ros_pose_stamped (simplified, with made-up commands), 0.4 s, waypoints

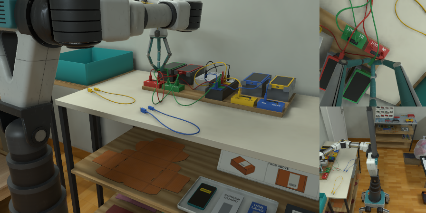R 690 7 92, 0 0 -100, 0 100 0, 6, tips 0 -14 199, 1 6 197, -7 5 197. Base. Camera -380 -700 403, 78 51 -36, 55 -84 0
pose: {position: {x: 0.6903, y: 0.0068, z: 0.0916}, orientation: {x: 0.000, y: 1.000, z: 0.000, w: 0.000}}
gripper: {position: 0.0060}
thumb: {thumb_x: 0.0000, thumb_y: -0.0143, thumb_z: 0.1986}
index: {index_x: 0.0010, index_y: 0.0056, index_z: 0.1973}
middle: {middle_x: -0.0068, middle_y: 0.0048, middle_z: 0.1972}
base: {forward: 0.0000, left: 0.0000, turn_left: 0.000}

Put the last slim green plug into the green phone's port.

pose: {position: {x: 0.7105, y: 0.0132, z: 0.0822}, orientation: {x: -0.005, y: 0.999, z: -0.039, w: 0.003}}
gripper: {position: 0.0155}
thumb: {thumb_x: 0.0000, thumb_y: 0.0074, thumb_z: 0.1910}
index: {index_x: -0.0171, index_y: -0.0114, index_z: 0.1863}
middle: {middle_x: 0.0132, middle_y: -0.0073, middle_z: 0.1872}
base: {forward: -0.0001, left: 0.0001, turn_left: 0.000}
